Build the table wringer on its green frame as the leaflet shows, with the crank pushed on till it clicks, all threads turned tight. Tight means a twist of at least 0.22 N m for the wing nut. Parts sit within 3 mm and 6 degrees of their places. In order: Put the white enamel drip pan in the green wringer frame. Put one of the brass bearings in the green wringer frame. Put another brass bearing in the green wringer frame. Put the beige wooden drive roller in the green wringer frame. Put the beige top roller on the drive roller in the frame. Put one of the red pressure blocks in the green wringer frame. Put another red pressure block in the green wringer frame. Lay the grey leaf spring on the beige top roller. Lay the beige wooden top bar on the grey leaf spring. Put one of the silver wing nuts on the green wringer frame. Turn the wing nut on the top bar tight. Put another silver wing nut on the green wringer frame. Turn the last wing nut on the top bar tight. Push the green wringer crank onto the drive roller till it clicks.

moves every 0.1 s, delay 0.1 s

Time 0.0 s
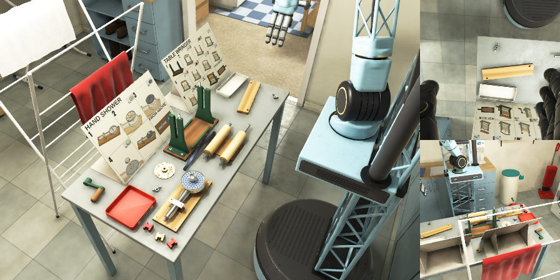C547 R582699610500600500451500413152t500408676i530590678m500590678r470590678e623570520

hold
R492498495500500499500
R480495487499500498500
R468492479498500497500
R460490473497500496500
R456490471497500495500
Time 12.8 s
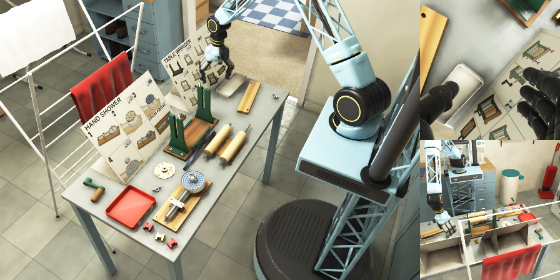C547 R510753603495600499400495498095t500440676i530558678m500558678r470558678e572603547

R533504539500518499500
R533505538500518499500
R531509535500518498500
R526515530501518498500
R519522523501517499500
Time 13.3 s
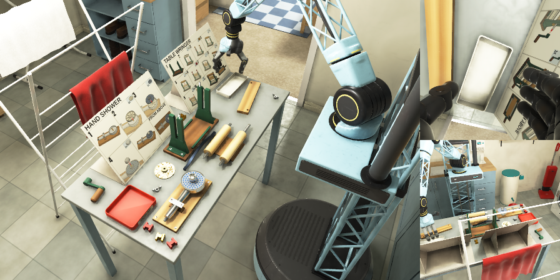C547 R526756622497600499404497529095t500440676i530558678m500558678r470558678e576607554

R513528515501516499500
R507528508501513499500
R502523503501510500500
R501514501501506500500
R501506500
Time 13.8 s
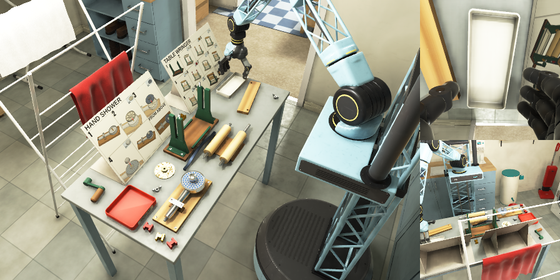C547 R532769629498600500416499554095t500440676i530558678m500558678r470558678e572616560

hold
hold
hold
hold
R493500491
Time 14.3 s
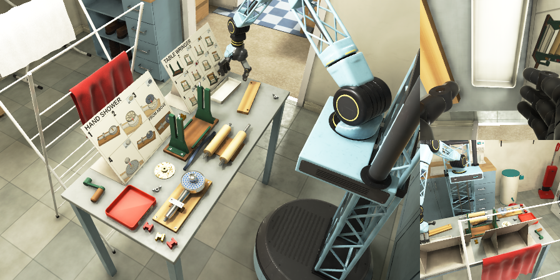C547 R533771629499600501417498555095t500440676i530558678m500558678r470558678e571617560

R487500483
R486500482
R489500485
R494500491
R497499495
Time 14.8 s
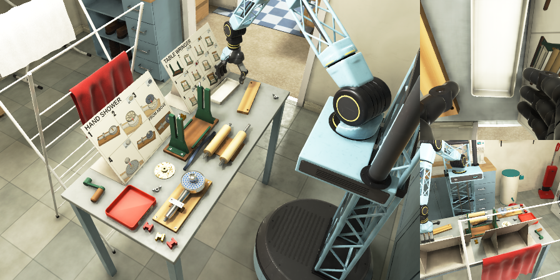C547 R527771622499600501417498555095t500440676i530558678m500558678r470558678e567615556

hold
R500500500
hold
hold
R494503494
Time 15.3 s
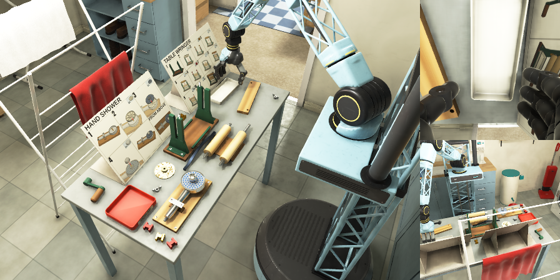C547 R526771621499600501417498555095t500440676i530558678m500558678r470558678e567615556

R489507490
R489509490
R494509495
R498510498
R500511499
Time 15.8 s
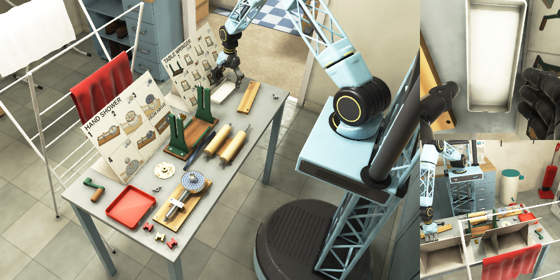C547 R523774618499600501417498555095t500440676i530558678m500558678r470558678e564617555

R500510499
R500508500
R500505500
R500503500
R502502499
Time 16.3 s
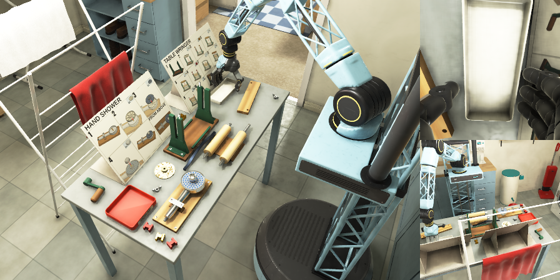C547 R522779618499600501417498555095t500440676i530558678m500558678r470558678e563620556

R504502498
R504502497
R504502497
R502504499
R500505500
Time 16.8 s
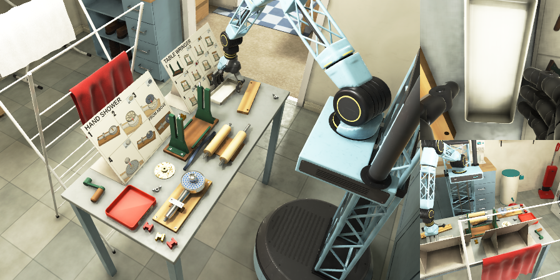C547 R524780617498600501417498555095t500440676i530558678m500558678r470558678e564620557

R500505500
hold
hold
R499500500t500502500m500498500r500498500
Rt500505500m500495500r500495500
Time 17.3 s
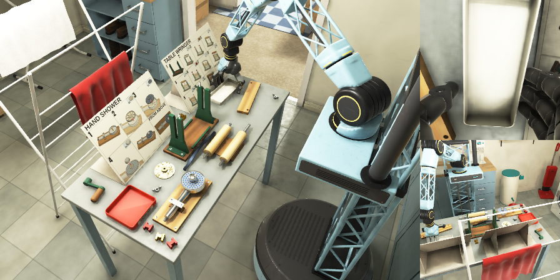C547 R524782617499600501417498555095t500440676i530558678m500558678r470558678e563621557

R500500500
Rm500499500r500495500
Rt500503500m500501500r500495500
Rt500504500r500495500
Rt500505500r500500501
Rt500507500i500496500m500496500r500497500
Rt500514499i500492500m500491500r500492499
Rt500519498i500489500m500488500r500487499
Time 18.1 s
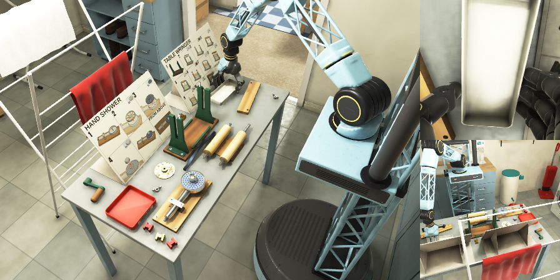C547 R524782617499600501417498555086t500446676i530558678m500555678r470553678e563621557

Rt500519498r500487499
Rt500521497i500489500m500487499r500485499
hold
Rr500486499
hold
R500498500
R500487500
R500474500
R500460500499500500500
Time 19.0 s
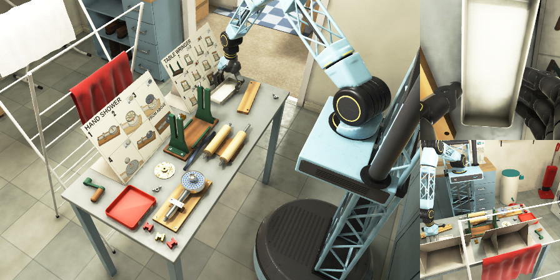C547 R524779617498600501417498555082t500447676i530554678m500553678r470551678e564620557

R500452500498500501500
R501448500498500501500
R501447500498499501500
R499447499498499501500
R498448498497499500500
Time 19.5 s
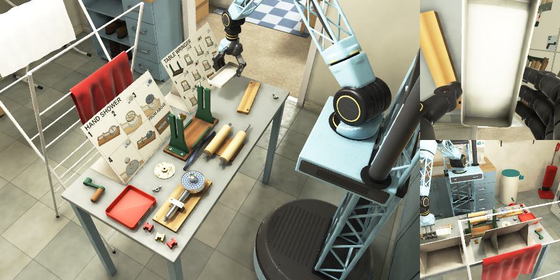C547 R524749617496600499416498555082t500447676i530554678m500553678r470551678e573602547

R496449493497499500500
R493450487497499501500
R489455478
R486461471498500501500
R481469464497499501500
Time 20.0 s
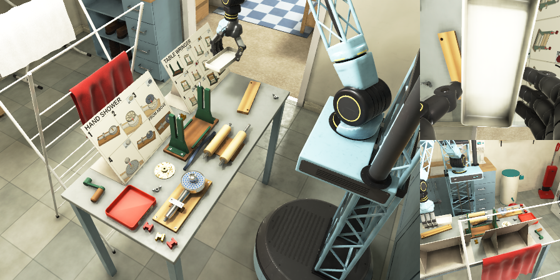C547 R519725607495600495416498554082t500447676i530554678m500553678r470551678e579589535

R479477459497499501500
R478486456497499501500
R476491455
R476494455498499501500
R476495453497499501500
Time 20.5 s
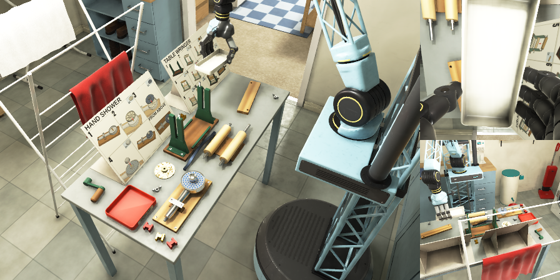C547 R507717584493599491415499552082t500447676i530554678m500553678r470551678e578581523

R477495453
R477496454498500501500
R477495454498499501500
R477495454498499501500
R476497454498499502500
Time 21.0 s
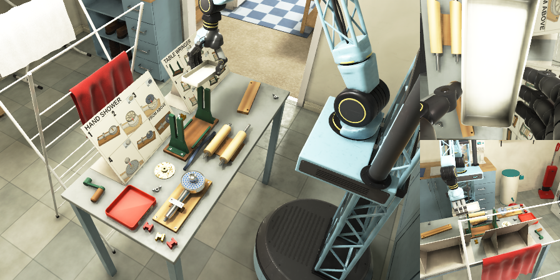C547 R496715561492599489414499551082t500447676i530554678m500553678r470551678e576578514

R477501455497499502500
R481513462
R485525470498499501500
R491528482498499501500
R497523494498500501500
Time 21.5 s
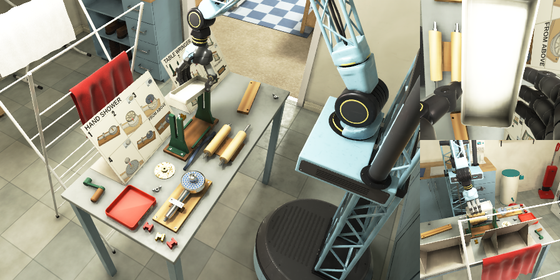C547 R485722540491598485413499550082t500447676i530554678m500553678r470551678e571579509

R500514499
R501507501i500496499
Ri500498500
hold
R500500500
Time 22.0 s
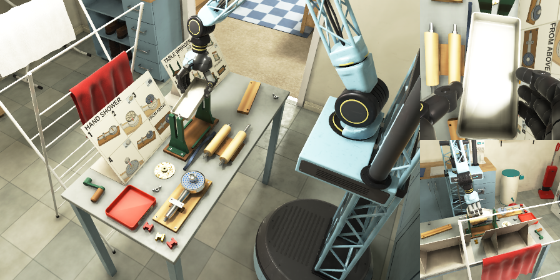C547 R485727540490598484413499550082t500448675i530546678m500553678r470551678e568581512

hold
R499501499
R497503495499499501500
R494507490
R493508488499499501500
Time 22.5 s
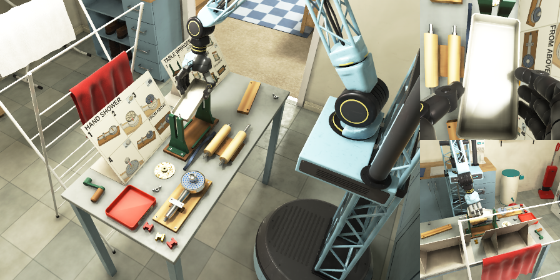C547 R484728538489598484413499549081t500449675i530545678m500553678r470551678e567582512

R494508490499499501500
R499507496500499501500
R501508499
R500512499500500500500
R499518499501500499500
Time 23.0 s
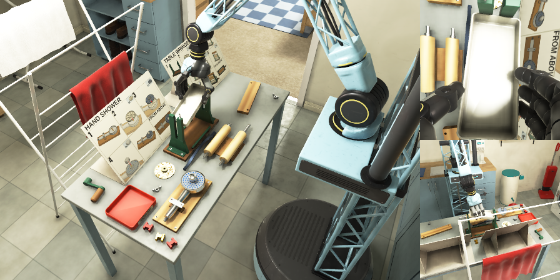C547 R482734536489598484412498548082t500449675i530545678m500554678r470552678e564584513

R499528498503500498500
R499538497505500498500
R499547497504501498500
R499552499
R499554499
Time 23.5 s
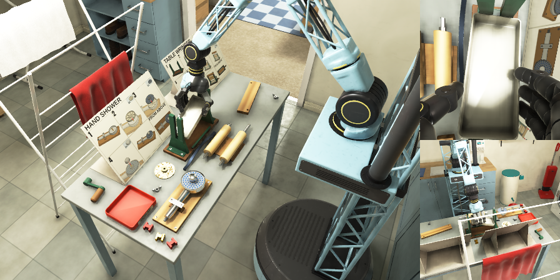C547 R482755535493599489412499548082t500449675i530545678m500555678r470553678e551595516

R500552499500500501500
R501541499
R501530498t500518498m500485499r500483498
R499519497t500518498i500505501m500484499
R499510496
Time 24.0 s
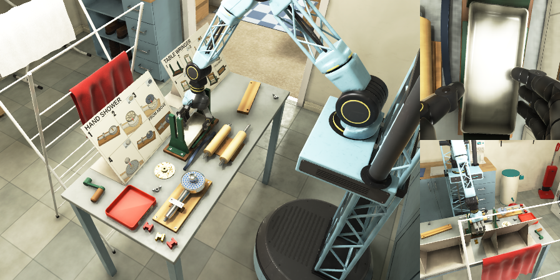C547 R482774536491599488412498547082t500449675i530539676m500555678r470553678e544606523

Ri500510502r500482498
R499502497
hold
hold
R500503497500501500500
R501504498499501501500
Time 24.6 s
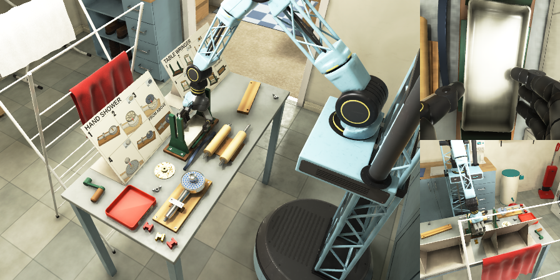C547 R482775536490599488412497547082t500449675i530538676m500555678r470553678e543607524

R501504498498501501500
R501504499
R500504498500500500500
R500503498
R500503498
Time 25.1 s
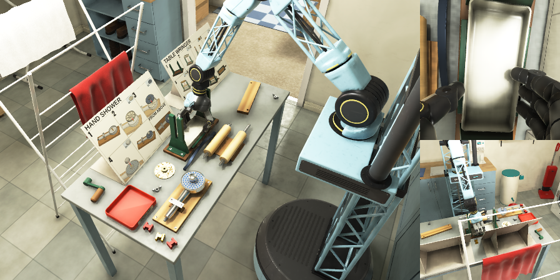C547 R483776536487598487412495547082t500450675i530539677m500555678r470553678e546608528

hold
Rt500514499i500507502m500488500r500486499
Rt500505500i500502501m500496500r500495500
Rt500499500i500501500m500501500r500501500
hold
Rt500499500i500502500m500501500r500501500
Ri500503500m500501500r500501500
Rt500497500i500505500m500503500r500504501
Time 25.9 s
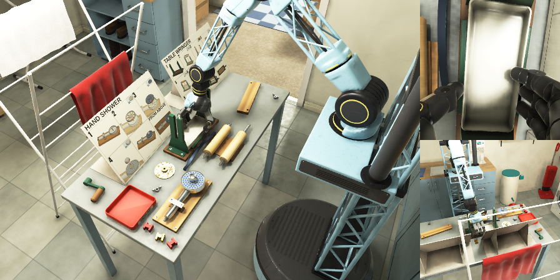C547 R483777536487598487412495548086t500447676i530539677m500557678r470554678e545608528

Rt500494500i500511501m500505500r500507501
Rt500494500i500518501m500504500r500507501
Rt500497500i500522501m500502500r500504500
R499501500i500524501r500500499
R498495501t500496500i500529500m500503500r500503499
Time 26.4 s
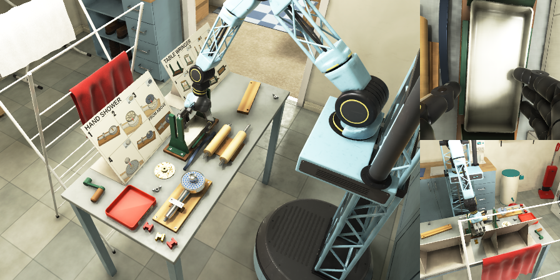C547 R483777535488598487412495547096t500442676i530543677m500562678r470561679e546608528

R498487501t500493500i500533499m500505500r500505500
R499484501i500531498m500505500r500505500
R500486500i500505499m500502500r500502500
R500491500i500489501m500499500r500499500
R500496500i500486502m500497500r500497500
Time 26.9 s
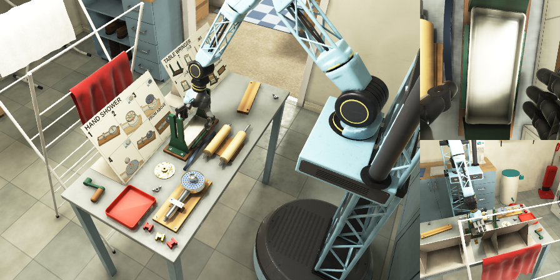C547 R483770535488598487412496547108t500436676i530575676m500568678r470567678e548604525

Ri500491501m500497500r500497500
Rm500497500r500497500
Ri500498500m500497500
Rr500498500
Rr500499500
Rt500496501i500508500m500503501r500509500
Rt500490503i500524498m500513502r500524498
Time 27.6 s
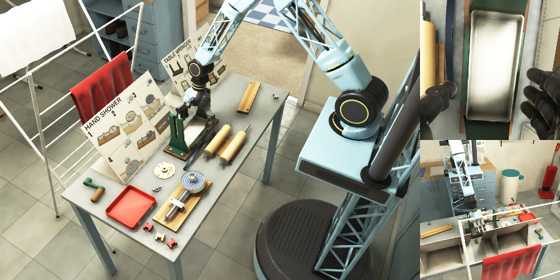C547 R483770535488598486412496547104t500435676i530563678m500563678r470563678e548604525

Rt500481502i500550487m500522501r500546489
Rt500478500i500549482m500522499r500546484
Ri500531485m500514498r500532485
Rt500492499i500513491r500516490
Rt500495498i500508494r500510492
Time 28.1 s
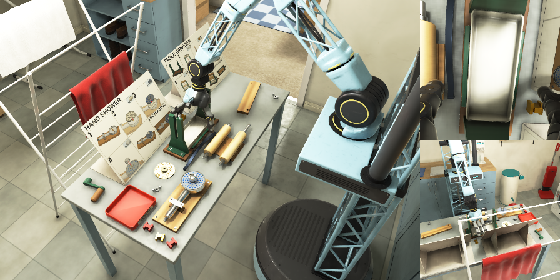C547 R483770535488598486412496547152t500411677i530618662m500589678r470617663e548604525

Rm500501500
R501499500t500499499m500498500r500503497
R502500501501500498500t500504499m500494500
R503500501503500497500t500508500m500491500
R503500501504500496500t500510500m500490500
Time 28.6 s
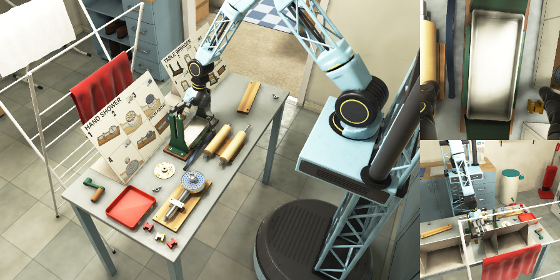C547 R483770536489599487412497547152t500410676i530624657m500587678r470624658e548603524

R504500501504500496500t500510500m500490500
R505501502504501495500t500509500m500490500
R506501502505500494500t500507500m500490500
R506501501506500494500t500506500m500489500
R506500501507500494500t500506500m500489500
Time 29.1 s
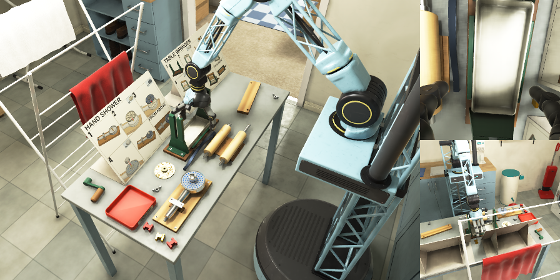C547 R486770537499600495412501548122t500425676i530624657m500570678r470624657e541603512

R506500502507500494500t500507500m500489500
R505500502506500493500t500508500m500489500
R506501502506500493500t500508499m500496500
R506501502506500494500t500509499m500495500
R507501501506500494500t500509500
